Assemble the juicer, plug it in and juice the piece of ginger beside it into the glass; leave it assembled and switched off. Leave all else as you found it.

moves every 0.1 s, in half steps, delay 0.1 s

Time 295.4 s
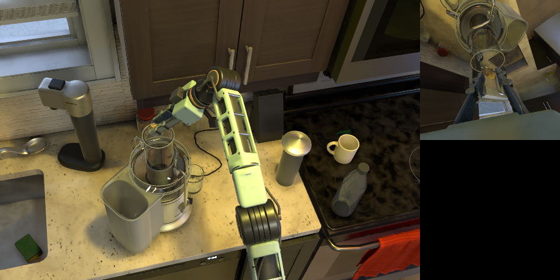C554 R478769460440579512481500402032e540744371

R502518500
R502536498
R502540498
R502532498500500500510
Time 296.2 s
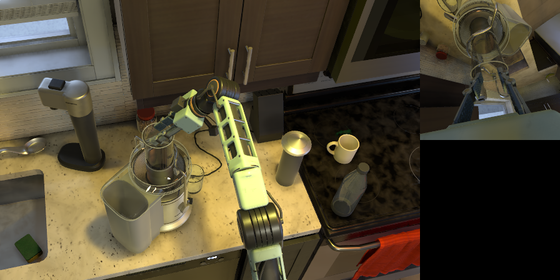C554 R478778459439579512482500402042e541741368

hold
hold
hold
R502498500
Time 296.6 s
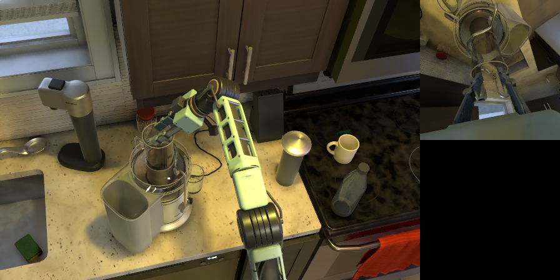C554 R478778459439579512482500402042e541741368

R502496500
hold
hold
hold
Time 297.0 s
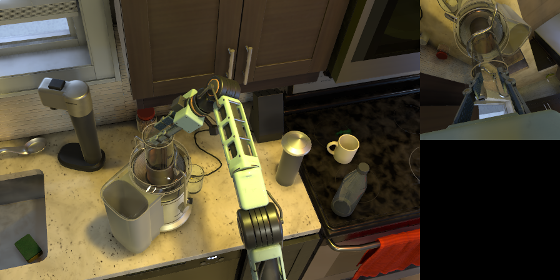C554 R478777459439579512481500402042e541741368

hold
R510462500500504500500
R526432500502508502540
R558460500504518504540
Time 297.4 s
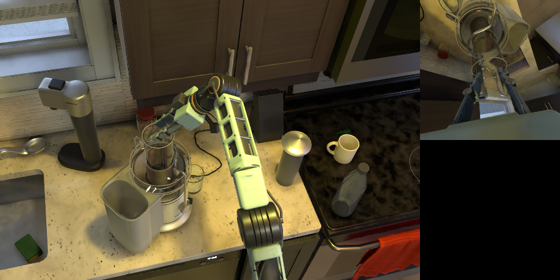C554 R479772459440579513480500402042e541742368

R586512502506526506540
R600540502508530508540
R608548502510534508540
R610552502510534508540
